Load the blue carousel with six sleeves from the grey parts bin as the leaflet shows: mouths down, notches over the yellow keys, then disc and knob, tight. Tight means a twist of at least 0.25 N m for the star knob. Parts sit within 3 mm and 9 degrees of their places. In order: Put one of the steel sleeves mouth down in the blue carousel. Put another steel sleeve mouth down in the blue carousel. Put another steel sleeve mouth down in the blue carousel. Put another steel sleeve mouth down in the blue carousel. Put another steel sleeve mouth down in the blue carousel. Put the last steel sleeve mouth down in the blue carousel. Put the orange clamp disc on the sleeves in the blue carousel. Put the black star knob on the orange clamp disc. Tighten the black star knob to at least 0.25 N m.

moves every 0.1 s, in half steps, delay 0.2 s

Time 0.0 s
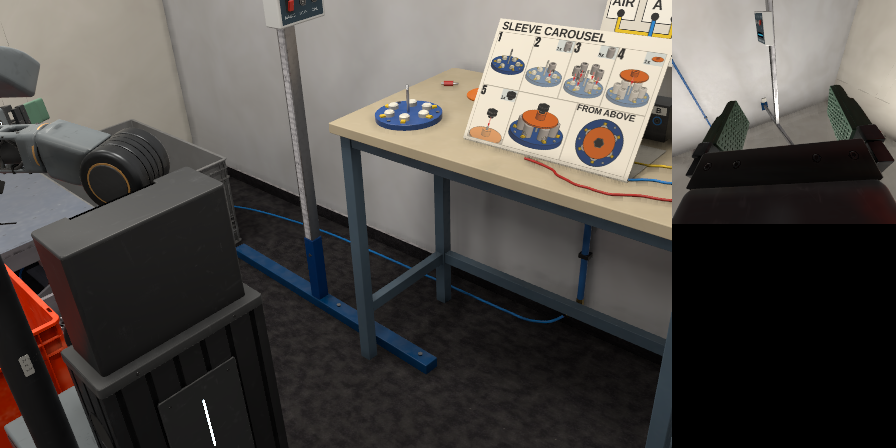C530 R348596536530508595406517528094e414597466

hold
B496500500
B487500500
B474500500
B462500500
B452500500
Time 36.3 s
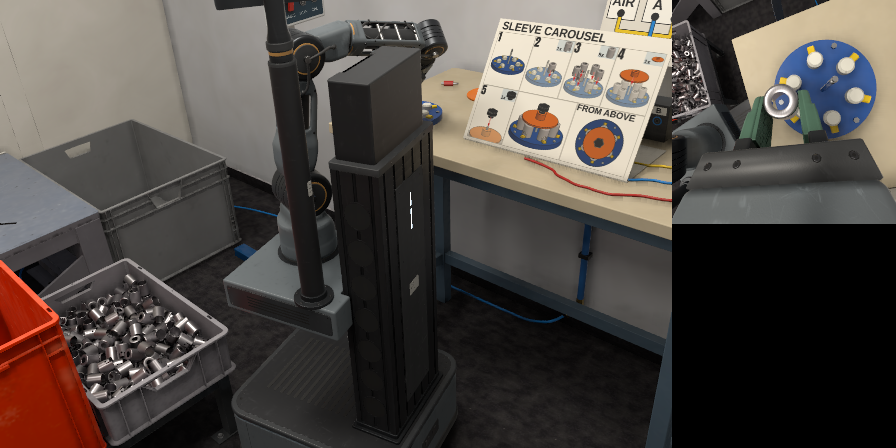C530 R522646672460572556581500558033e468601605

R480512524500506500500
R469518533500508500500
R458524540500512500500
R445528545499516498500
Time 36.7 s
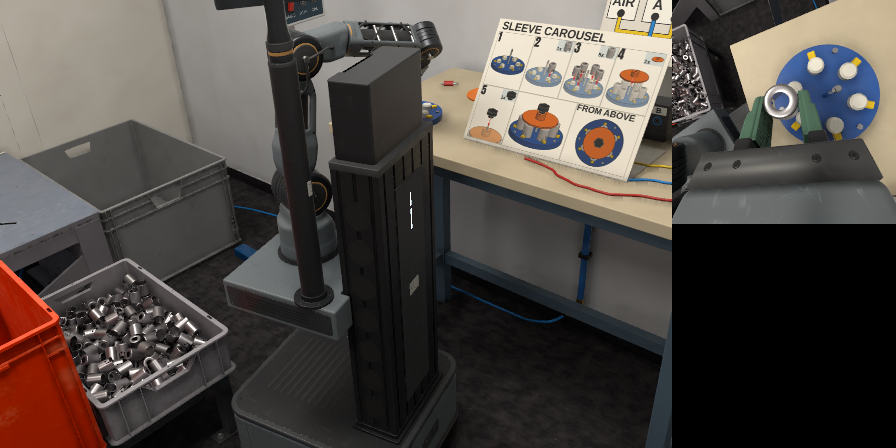C530 R520647675461572557582500557033e467601605

R434530548499520498500
R428530544500522500500
R429528537501522502500
R441534525501518502500
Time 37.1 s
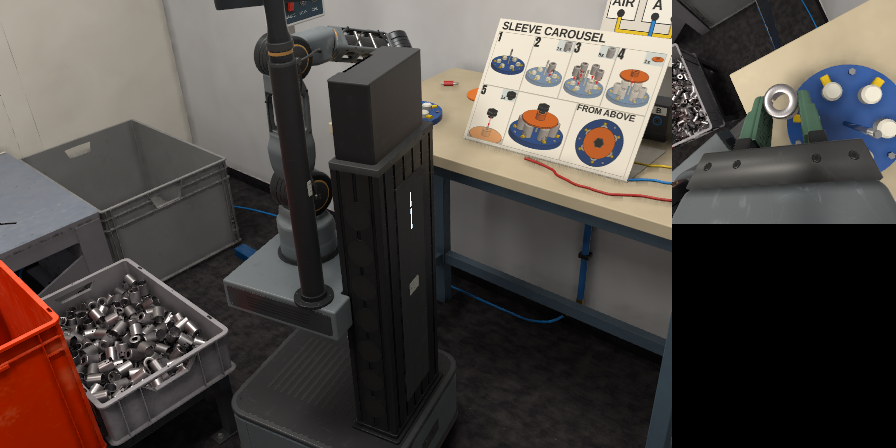C530 R506654686470573561590500545033e461600601

R461540515502512499500
R481538506
R494532501
R500518500
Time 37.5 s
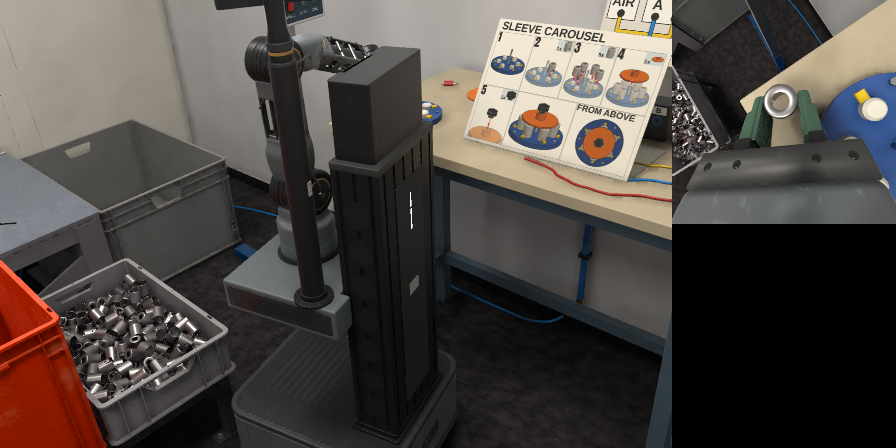C530 R495663692477572565594500534033e456601596

hold
R502500499
hold
R500500500
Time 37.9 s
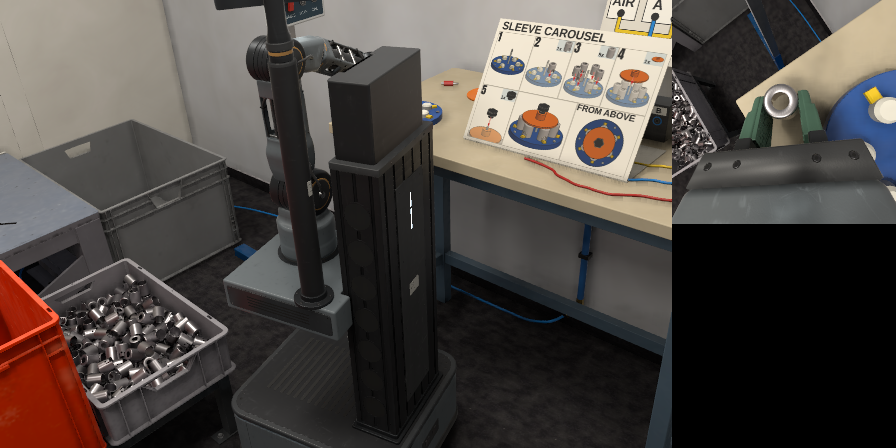C530 R495666692477572565594500534033e457601597

R498506501501500502500
R500510500503500503500
R500514500
R500514500504500500500
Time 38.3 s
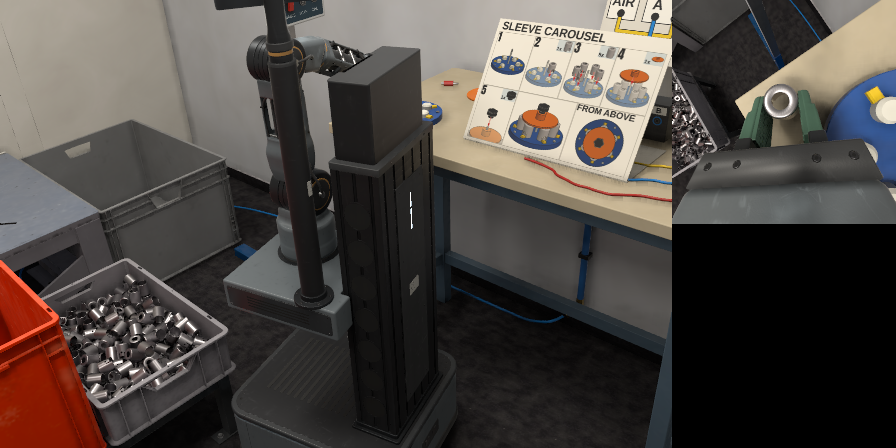C530 R495667692476571566594500534033e457601597

R500512500
R499508498503500501500
R499508498
hold
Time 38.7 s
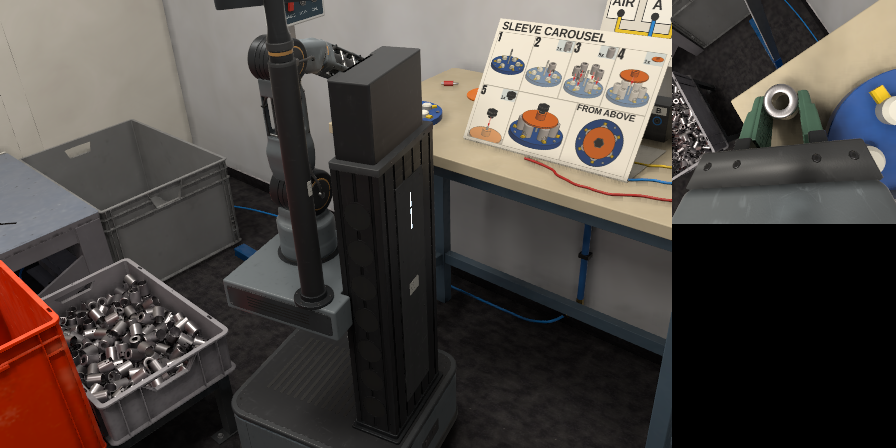C530 R495669692476569568594499534033e458601598

hold
R500506500496500500517
R500502500
hold
hold
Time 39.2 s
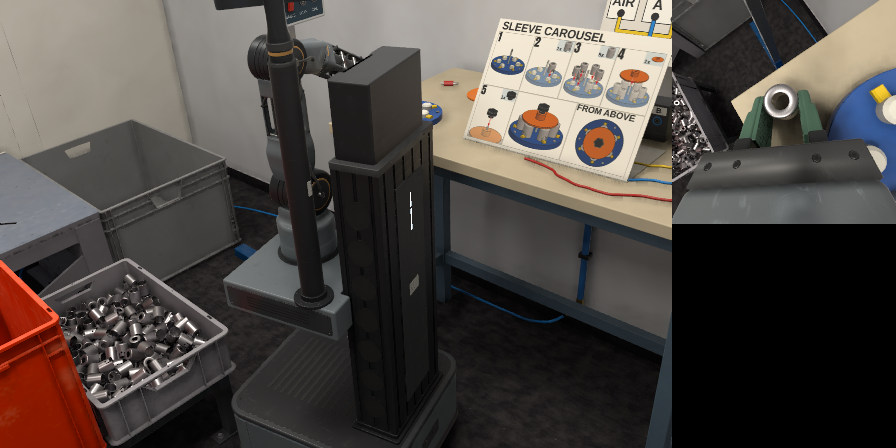C530 R495669692476568569594500534033e458601598

hold
R500500500500500500500
hold
R500500500498502501500
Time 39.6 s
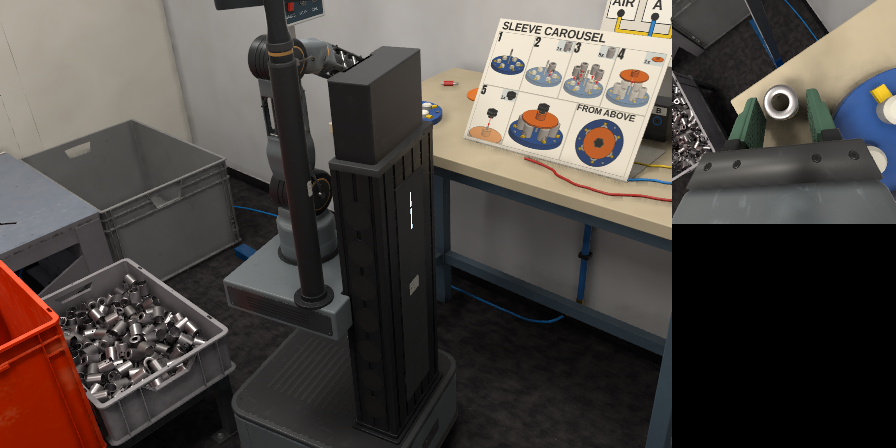C530 R495669692476569568594500534050e458601598

R500498500492510497500
R500496500487518495500
R497496499481526495500
R497496499476530495500
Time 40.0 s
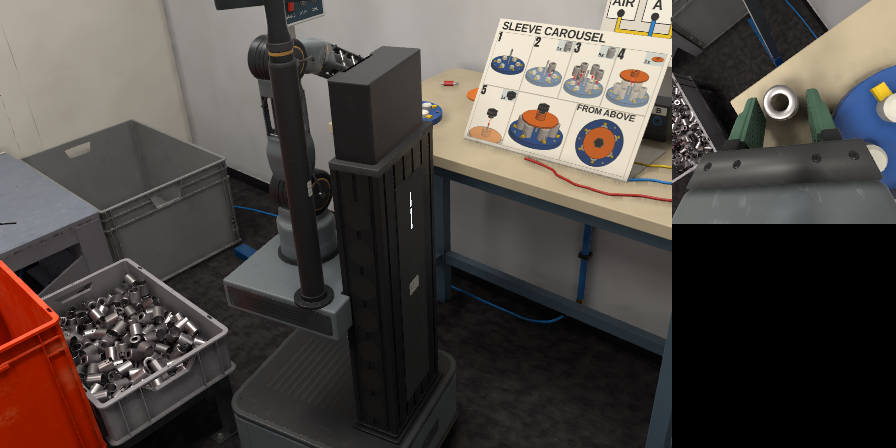C530 R495669692478571567595500531050e458601597

R500494500476530495500
R500494500479530496500
R498496501478532499500
R498496501475534502500
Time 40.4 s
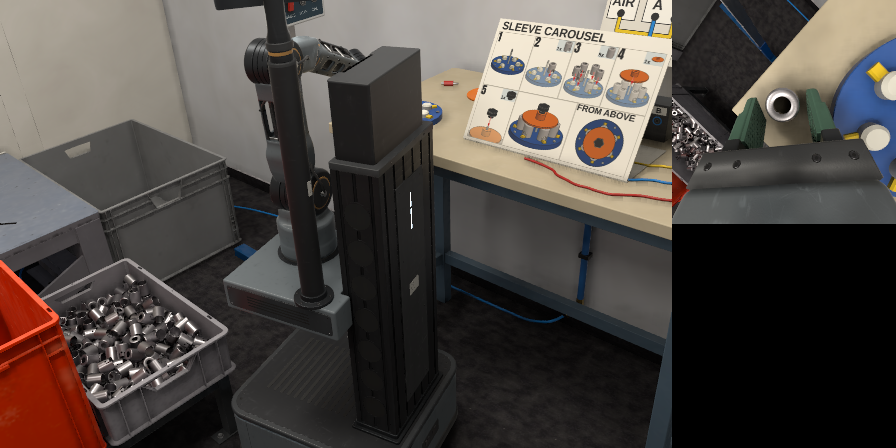C530 R495668692494582557600500510050e456601594

R498498501472536506500
R497498499468540507500
R496500502465546509500
R497502503464550511500
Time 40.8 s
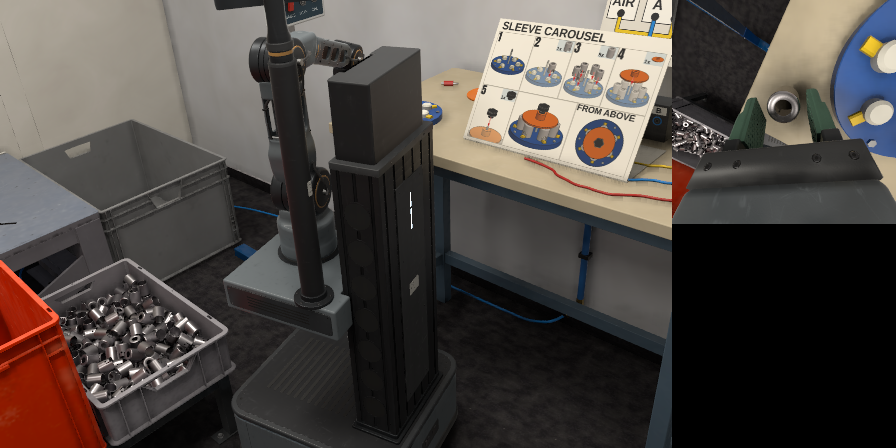C530 R495667692505590543599500488050e459601597

R499502503467548514500
R498502501472542516500
R498504501480530513500
R500502500487522510500
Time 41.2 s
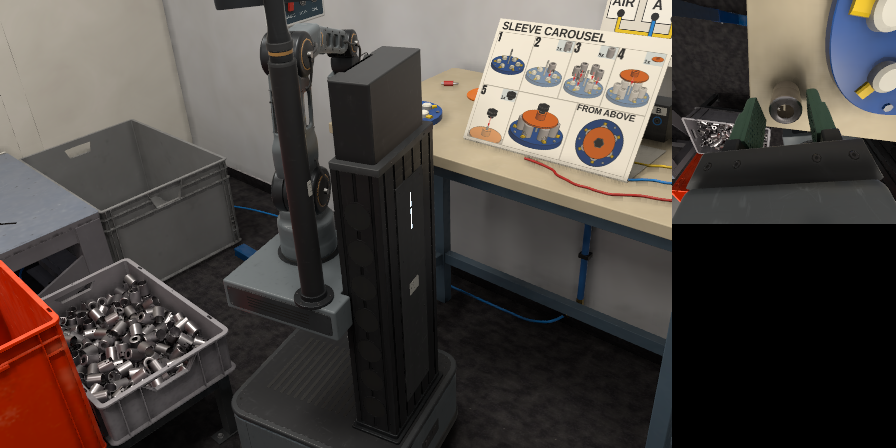C530 R494667692508599515589500454050e463601608

R500500500493512505500
hold
hold
hold
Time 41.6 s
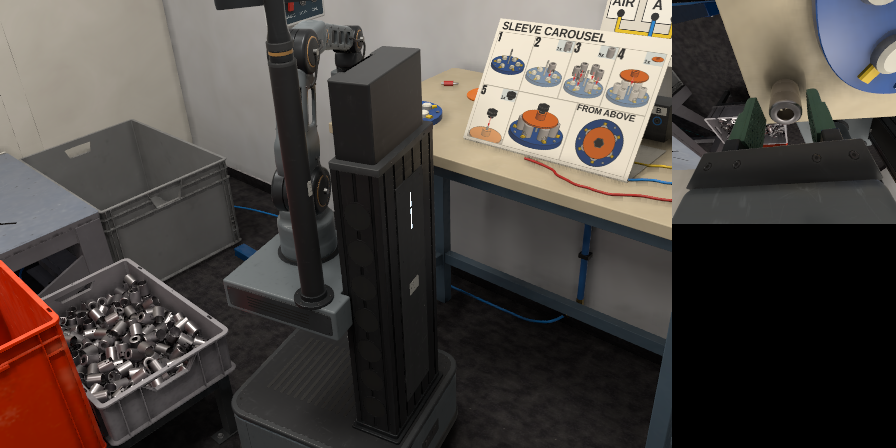C530 R494668692500600500576500435050e465602614

R500500500500512500500
R499500498500524500500
R499502498500530500500
R499500498500534500500
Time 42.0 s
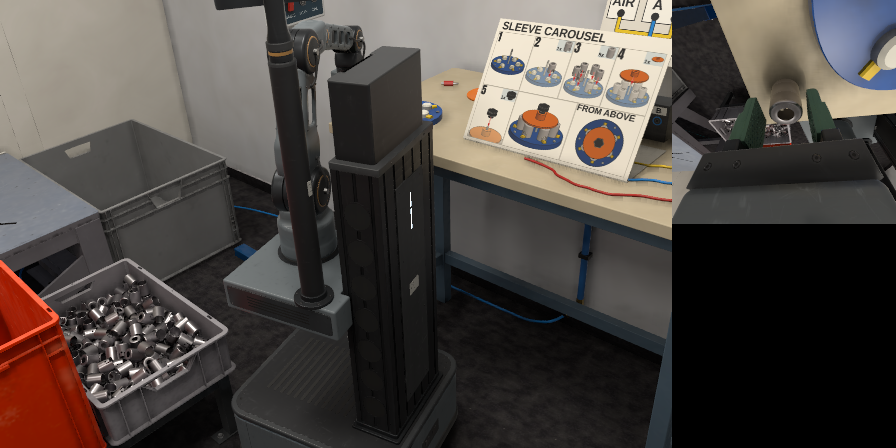C530 R494668692500600500572500431050e465602614

R499500498500530500500
R499500498500524500500
hold
R499500498500504500500
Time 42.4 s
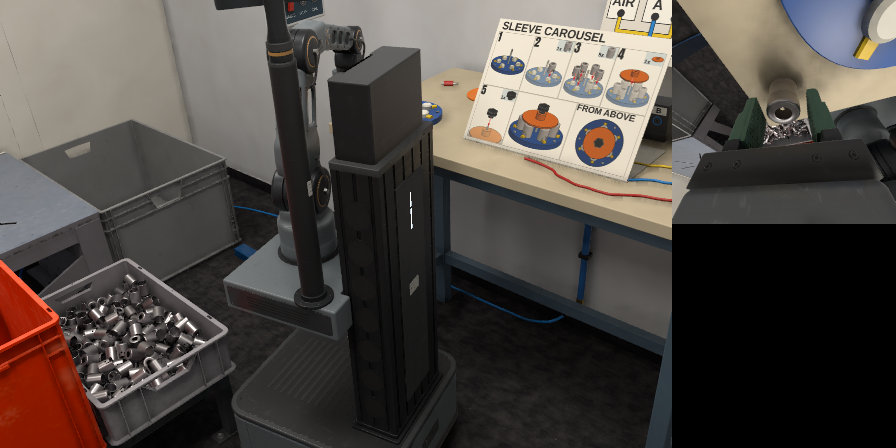C530 R494668692500600500556500417050e465602614

hold
R500500500
R501500502500498500460
R500500500500500500460
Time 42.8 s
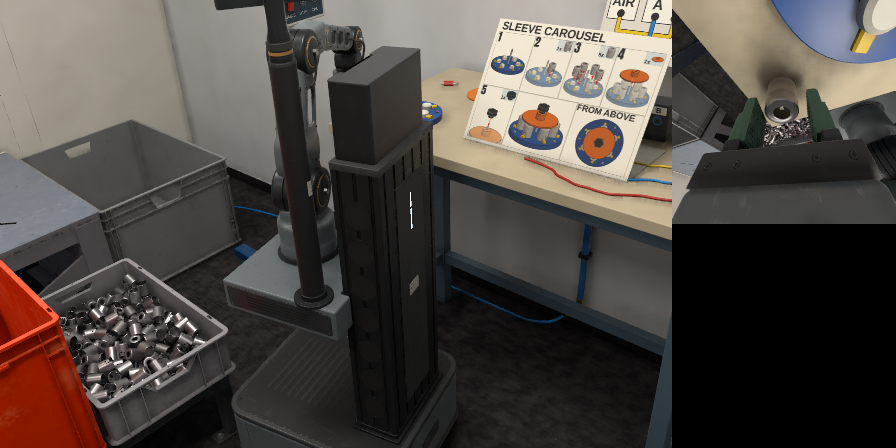C530 R494668691500600500551500414050e465601613

R500500500500500500460
hold
hold
R500500500500500500460
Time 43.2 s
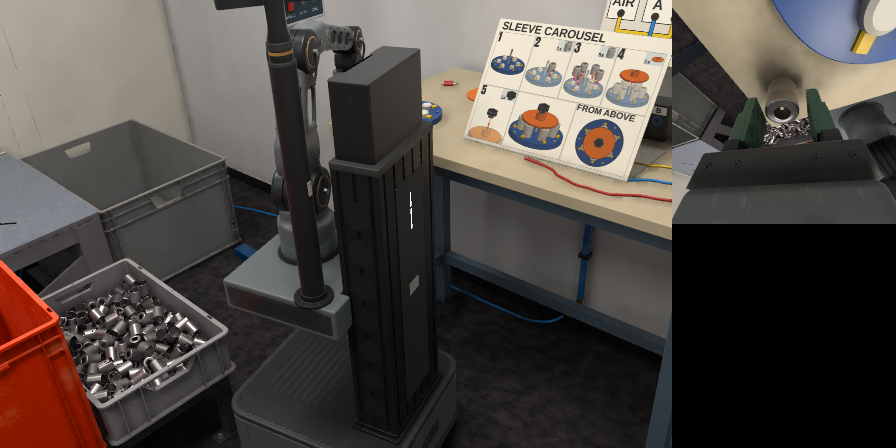C530 R494668691500600500551500414046e465602613

R500500500500500500467
hold
R500498500
R500484500
R502468499
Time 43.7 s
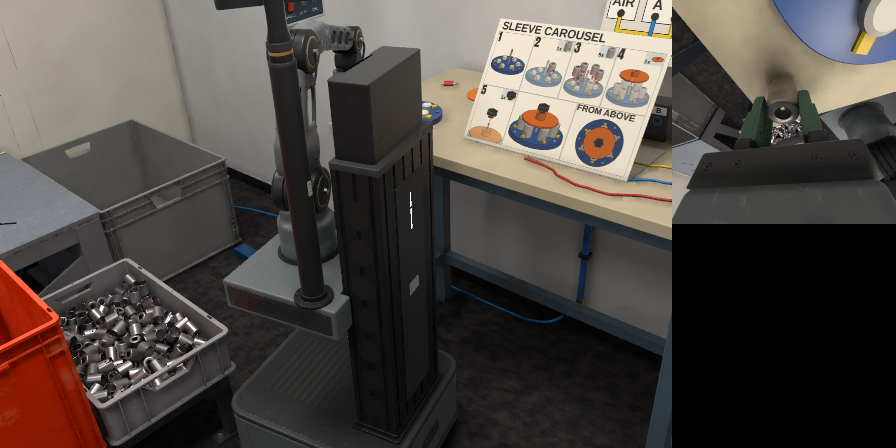C530 R494668691500600500551500414033e465602613

R515460496500502500500
R534458492
R558462484500504500500
R576468478500508500500
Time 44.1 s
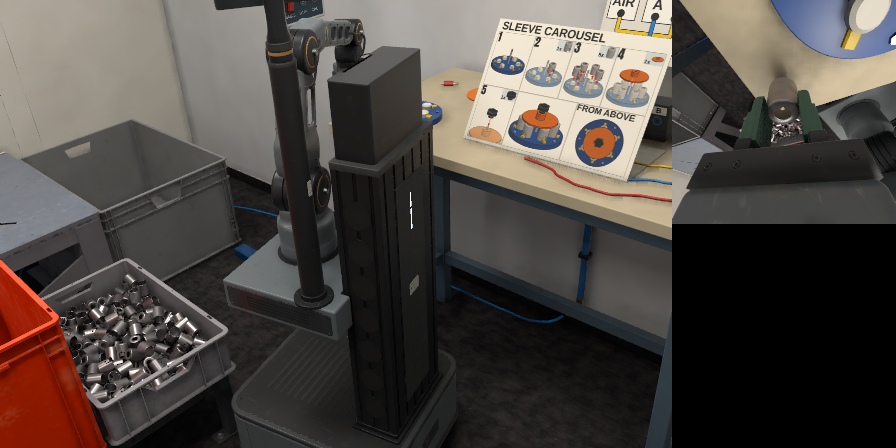C530 R495662691500600500551500414033e465601613

R576468474500508500500
R565470474500506500500
R545492478
R527518486
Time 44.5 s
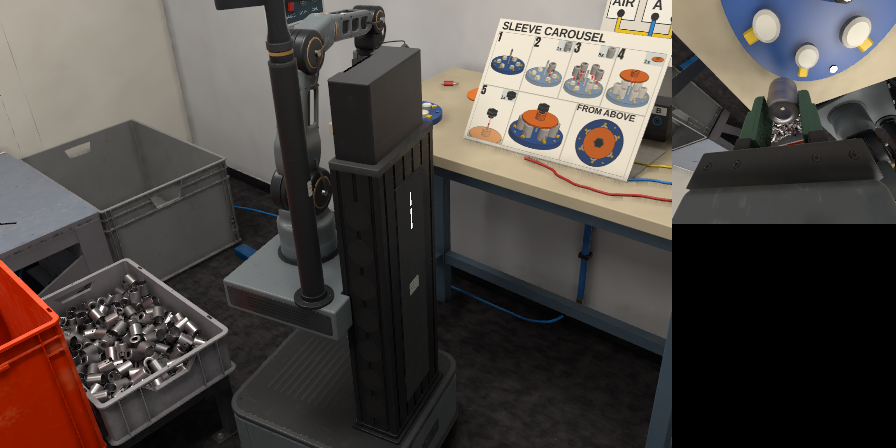C530 R510654686500600500546500411033e468602613

R511530495
R504530498
R500518500
R500506500500502500500
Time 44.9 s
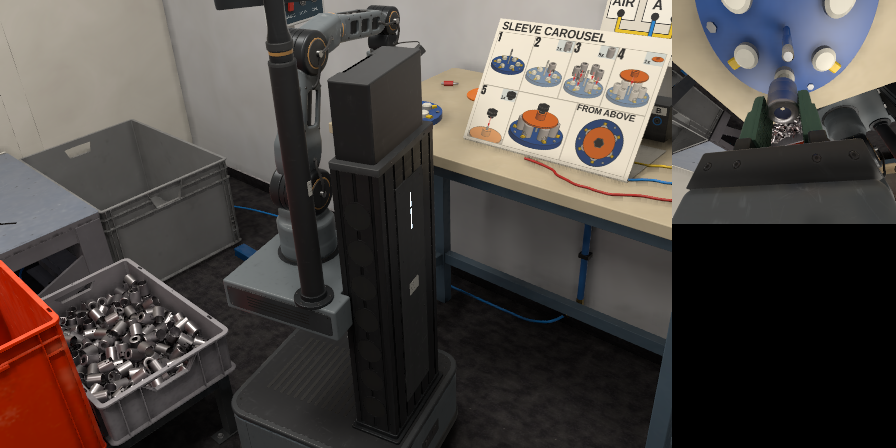C530 R517656683500600500545500411033e469602613

hold
hold
R499504498
R499510498500502500500
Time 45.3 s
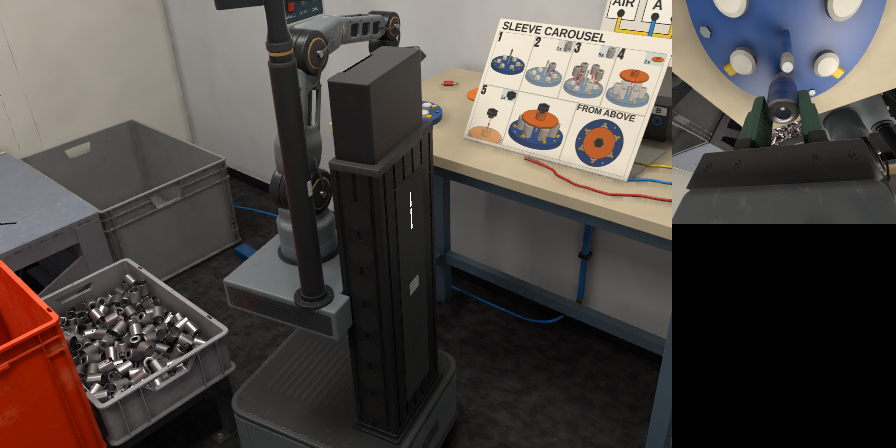C530 R517659683500600500545500410033e469602613

R499514498
R499516498500502500500
R500514500
R500514500
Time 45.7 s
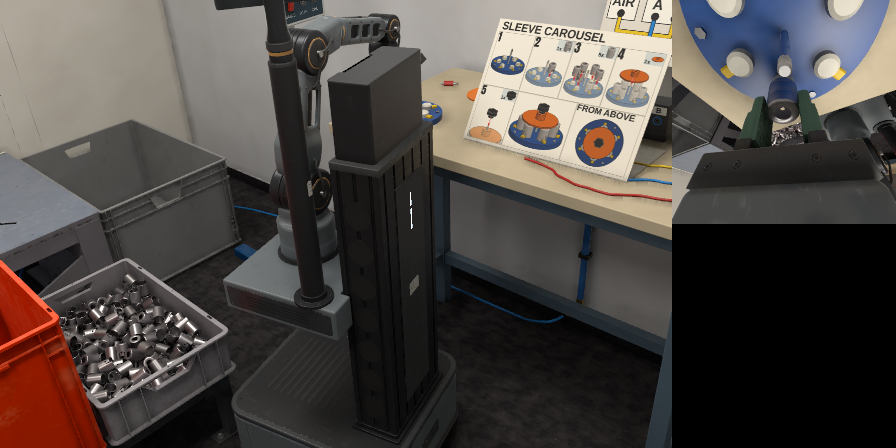C530 R517660683500600500544500410033e469602613

R500512500
R500508500
R500504500
hold
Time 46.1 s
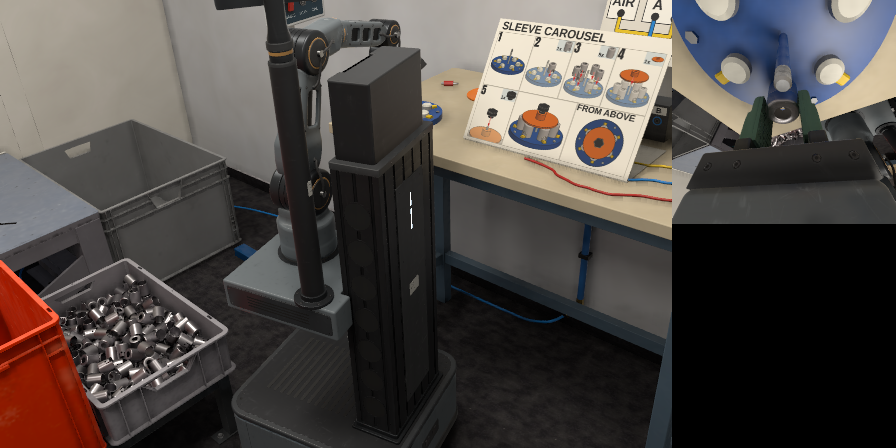C530 R517664683500600500543500410033e469602614

hold
R500502500500500500510
R500502500500500500508
R500500500
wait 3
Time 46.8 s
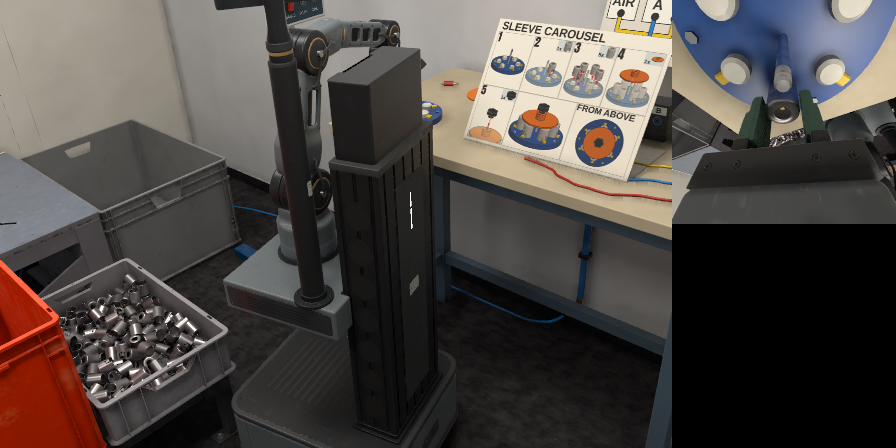C530 R517664683500600500543500410041e469602614

hold
R500498500
R500484500
R498468501
R498454501
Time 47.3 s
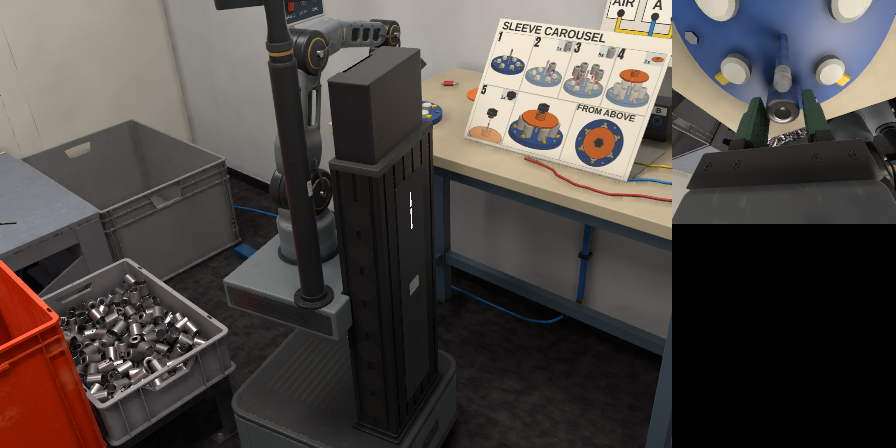C530 R517663682500600500543500410041e469602614

R494448502499500498500
R478452514496498491500
R455466528494494481500
R435494541496490471500
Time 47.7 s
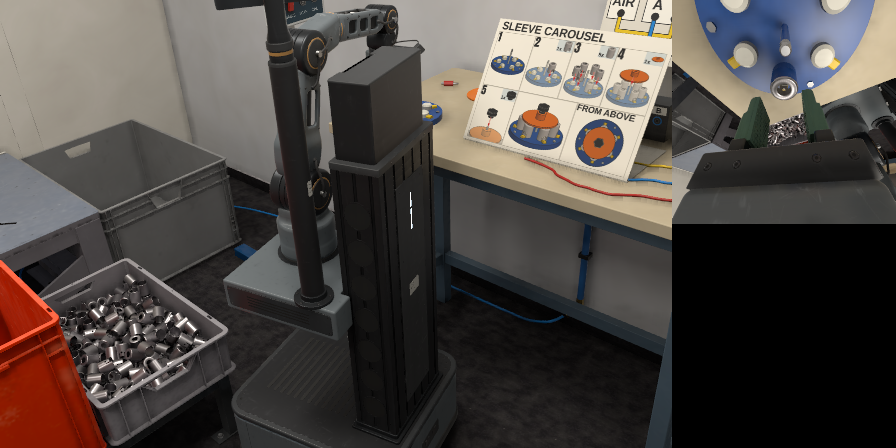C530 R515653683502600500543499410041e468602613

R419518550500486465500
R408534555507482465500
R400542556511478465500
R396544551513476470500
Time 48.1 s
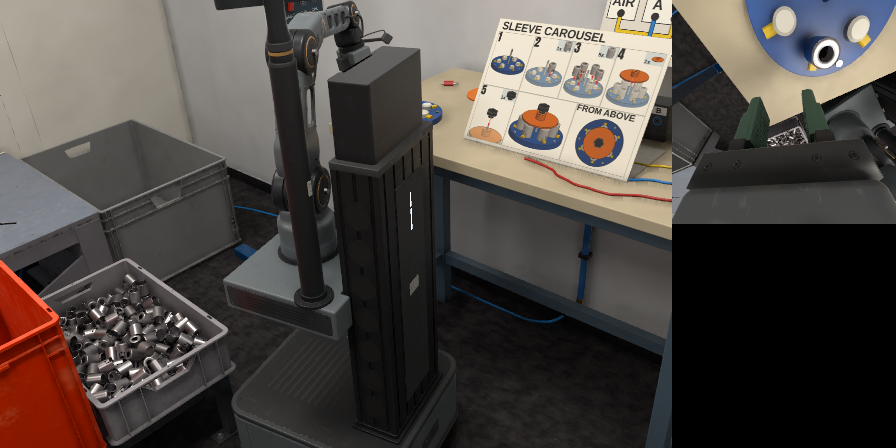C530 R500653693525597499549486414041e465601612

R392544548516472476500
R390546543517470479500
R388546537519468483500
R384548530517466488500
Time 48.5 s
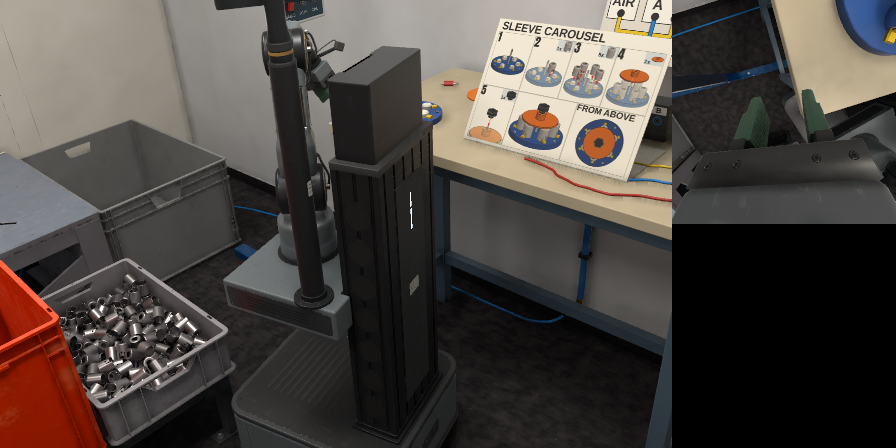C530 R477663705545588516562482423041e461601614

R382546525515466494500
R382548518514468496500
R380550510512468497500
R380552504510466498500
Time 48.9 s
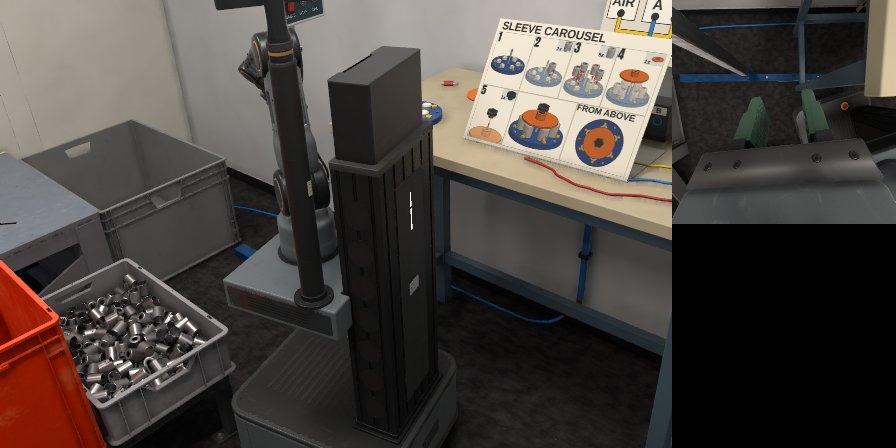C530 R451673711546581538578485439041e456602618

R381552497509466501500
R382554490507466501500
R386554484505468502500
R385558475503468503500
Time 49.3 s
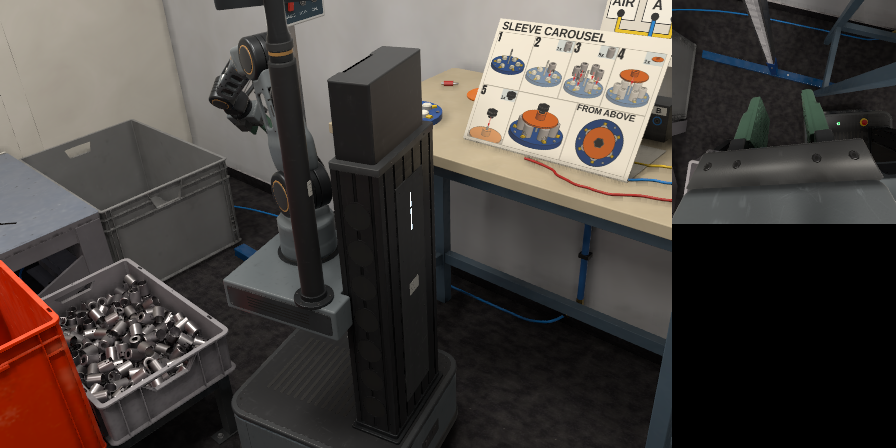C530 R424684712535576554590487459041e448604622

R386560468503468503500
R392560462502470504500
R394562456499470503500
R400562449497470503500
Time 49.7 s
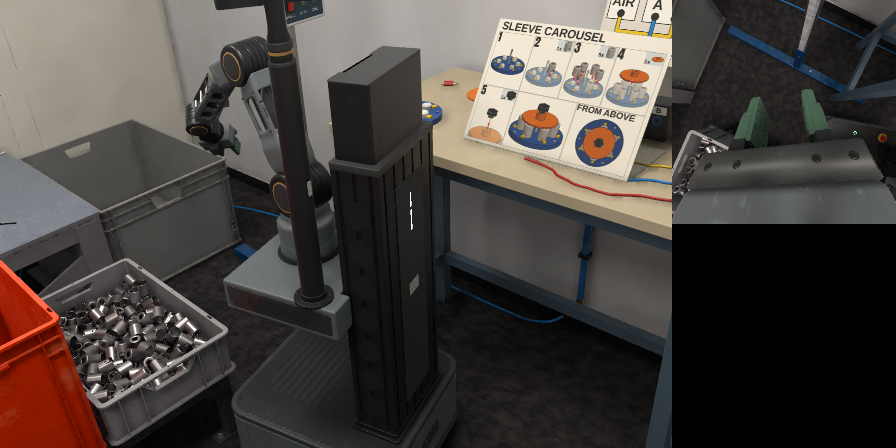C530 R398696706520574564598490481041e438608626

R401564442497470503500
R408566437497472503500
R412568433494472502500
R419568428493472503500
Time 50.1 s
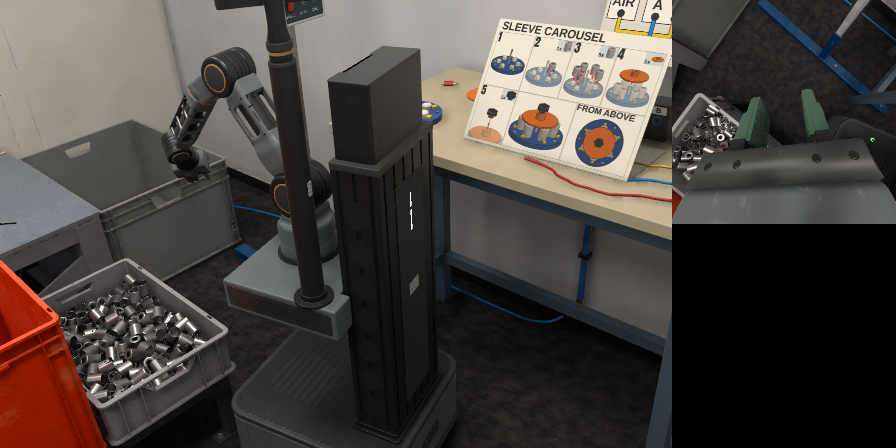C530 R375710694504575566600491504041e426614627

R422570425493472503500
R427574421492472501500
R433574416492474501500
R440574411492474501500
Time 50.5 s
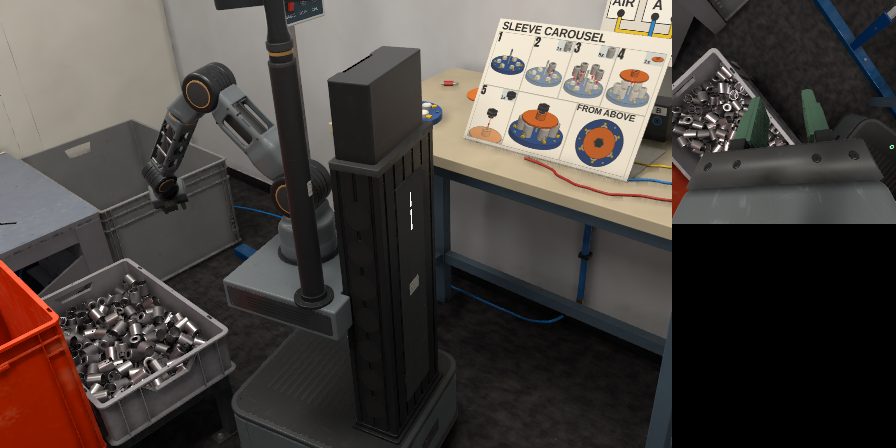C530 R357726678489578561596494525041e414621625

R448576409491474499500
R454576409491476499500
R460578406491476499500
R465580404490476498500
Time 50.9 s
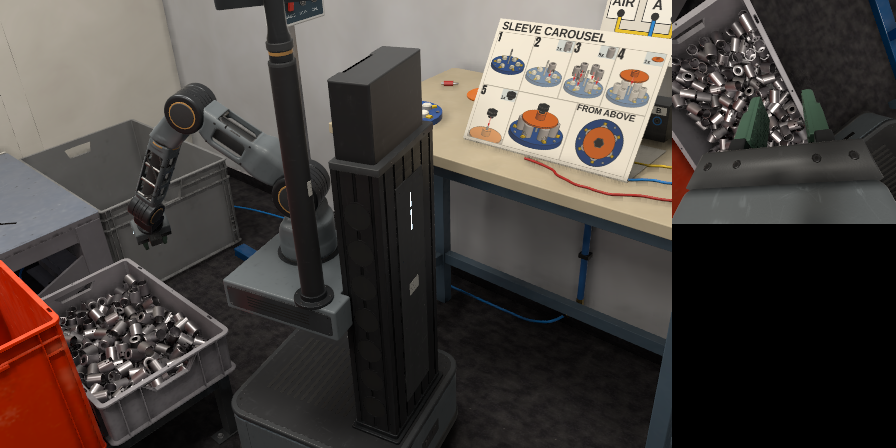C530 R345740660479581554590495542041e402630619

R473582403490476498500
R481584406490478498500
R485584410489480496500
R492580421492482497500
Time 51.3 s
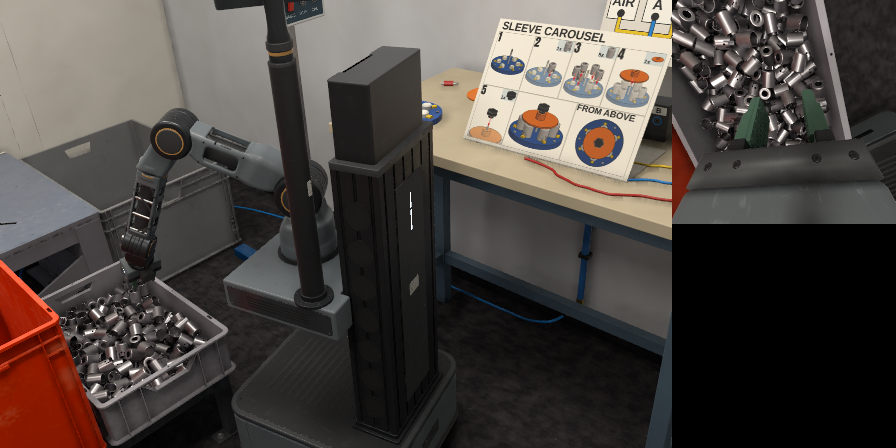C530 R336758638471585544581497558041e392642611

R498576434492486497500
R501570452495490498500
R499562468497492499500
R499550483497494499500
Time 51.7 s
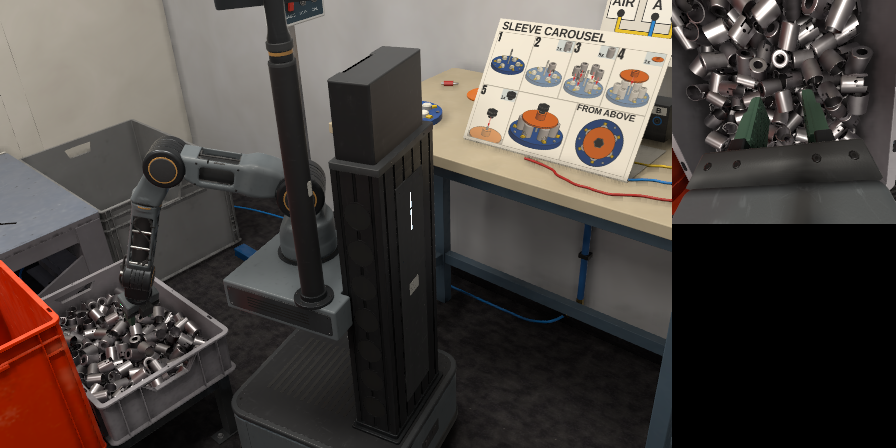C530 R334777619468588534572499569041e386655603

R501538493
R501520497
R500508500
hold
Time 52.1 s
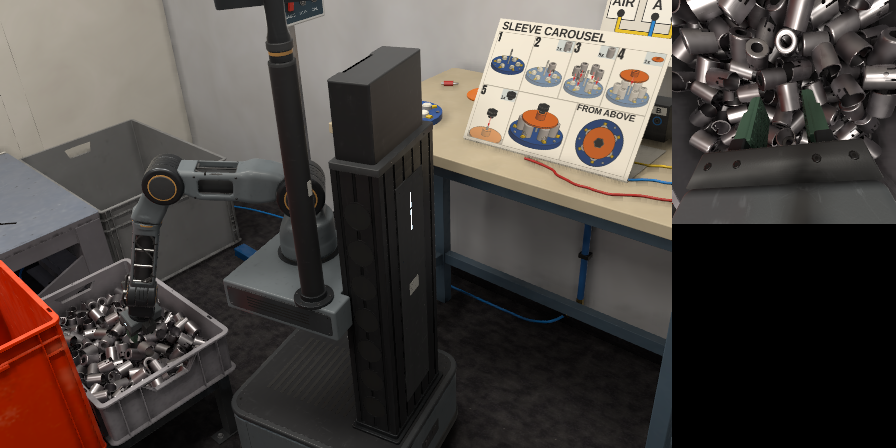C530 R334788615467589532570500572041e384665600

hold
R500498500
hold
hold
R500498500
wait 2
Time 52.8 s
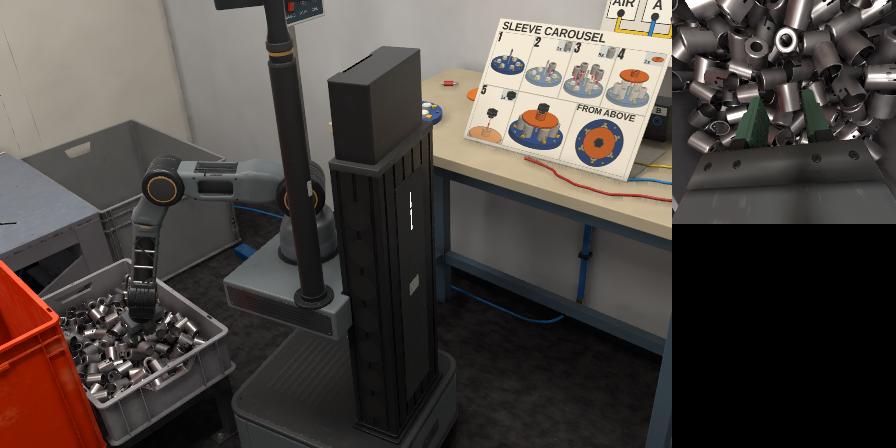C530 R334788615467589532570500572041e384666600

R501500502
hold
R500500500501496497500
R500500500502490495500
R500498500506484493500
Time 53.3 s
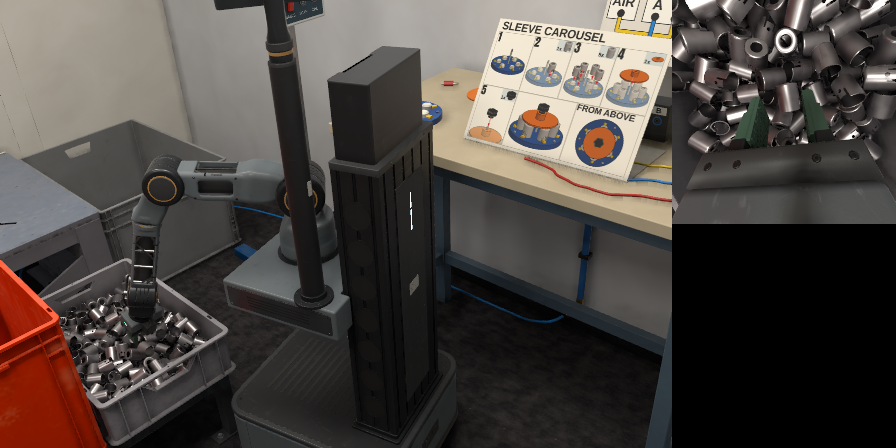C530 R334788615467589532570500572041e384665600

R498494501509478490500
R494490501510470489500
R487484499512464486500
R482476499513458486500
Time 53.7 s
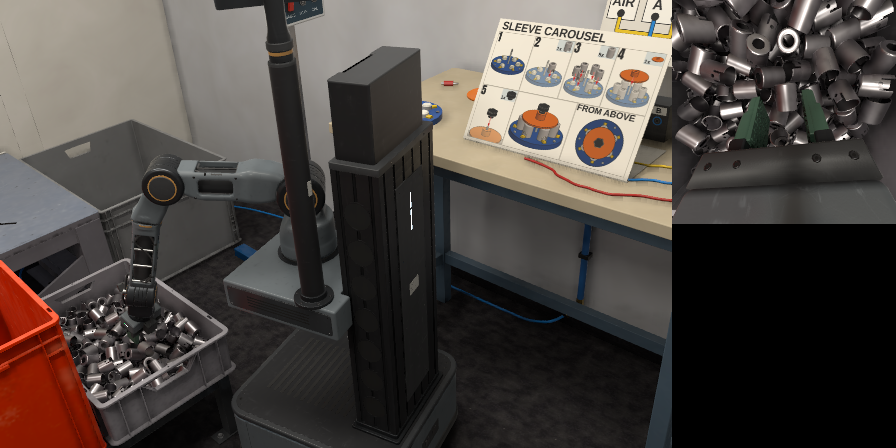C530 R334787615469589532560493579041e384665600

R478468499514454487500
R475464498514452487500
R475462498514452487500
R475464498516452487500
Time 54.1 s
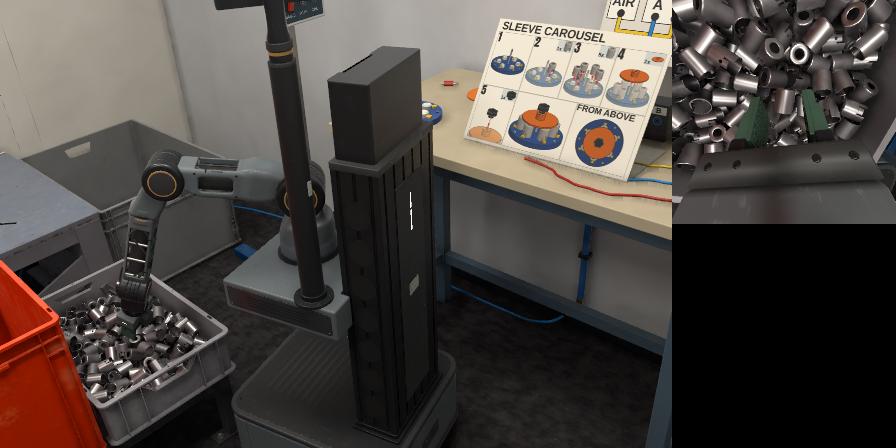C530 R330782615468589531532479593041e384662601

R479468496515450485500
R483474496515450485500
R488480497515450485500
R493490494513450484500
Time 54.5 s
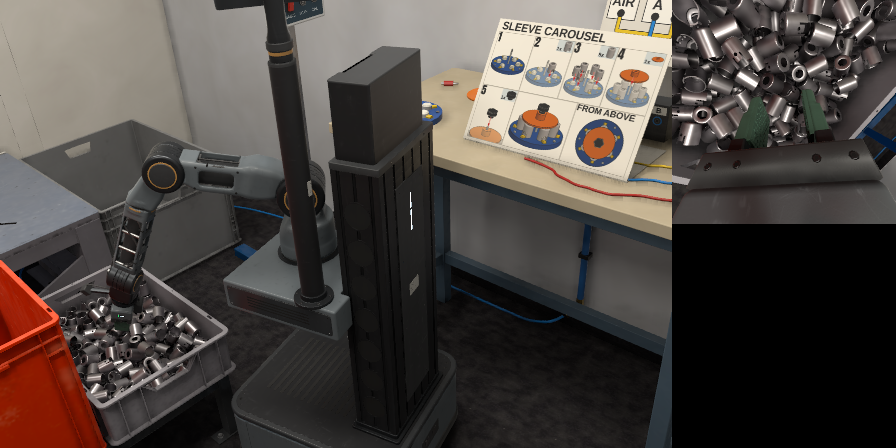C530 R325774615466590529493467594041e386657601

R500498496513450484500
R505508496514450481500
R511516495513448479500
R517524495511448480500
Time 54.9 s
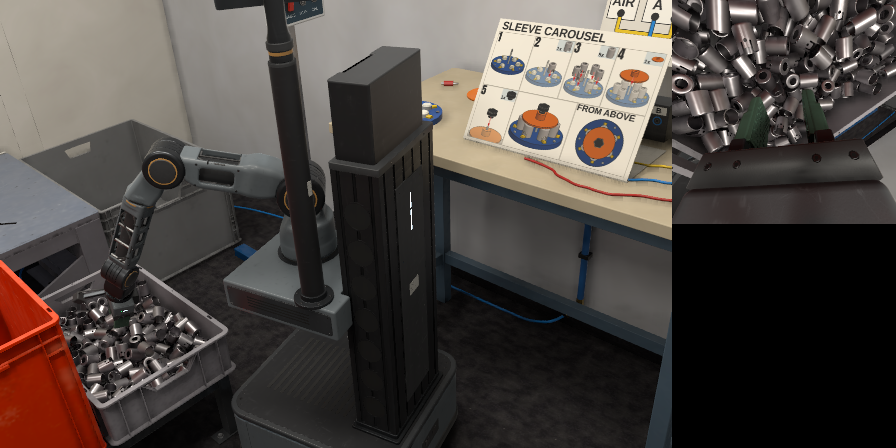C530 R323772614467591526455461580041e386655601

R524532494511448480500
R527538493510448478500
R530540494509448476500
R530540494508448477500
